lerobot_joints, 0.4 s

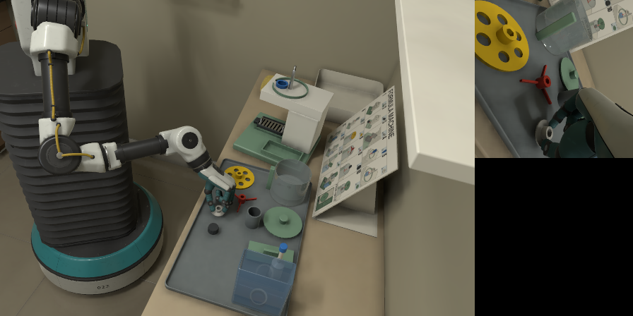R joints -10 41 108 2 -67 28, 390 -502 788, -11 -39 -91, 96 -28 1, 9, tips 15 29 124, 16 62 125, 7 44 69, -10 40 61, -20 39 55. Torso joints 318. Base. Camera 158 -1181 1633, 27 69 -67, 96 -27 11
{"j1.pos": -10.2, "j2.pos": 41.4, "j3.pos": 107.6, "j4.pos": 1.7, "j5.pos": -67.5, "j6.pos": 27.8, "grip.pos": 9, "thumb_x.pos": 14.9, "thumb_y.pos": 29.2, "thumb_z.pos": 124.2, "index_x.pos": 15.5, "index_y.pos": 62.3, "index_z.pos": 125.3, "middle_x.pos": 6.6, "middle_y.pos": 44.1, "middle_z.pos": 68.6, "ring_x.pos": -9.5, "ring_y.pos": 39.9, "ring_z.pos": 60.7, "little_x.pos": -20.5, "little_y.pos": 39.1, "little_z.pos": 54.6, "t1.pos": 317.8, "forward.pos": 0.0, "left.pos": 0.0, "turn_left.pos": 0.0}

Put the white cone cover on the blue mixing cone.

{"j1.pos": -7.5, "j2.pos": 41.7, "j3.pos": 110.9, "j4.pos": 3.3, "j5.pos": -72.6, "j6.pos": 26.0, "grip.pos": 0, "thumb_x.pos": 16.1, "thumb_y.pos": 42.5, "thumb_z.pos": 120.3, "index_x.pos": 17.5, "index_y.pos": 49.2, "index_z.pos": 121.2, "middle_x.pos": 6.6, "middle_y.pos": 44.1, "middle_z.pos": 64.6, "ring_x.pos": -9.5, "ring_y.pos": 40.8, "ring_z.pos": 57.4, "little_x.pos": -20.6, "little_y.pos": 40.1, "little_z.pos": 52.3, "t1.pos": 317.8, "forward.pos": -0.2, "left.pos": 0.0, "turn_left.pos": 0.0}
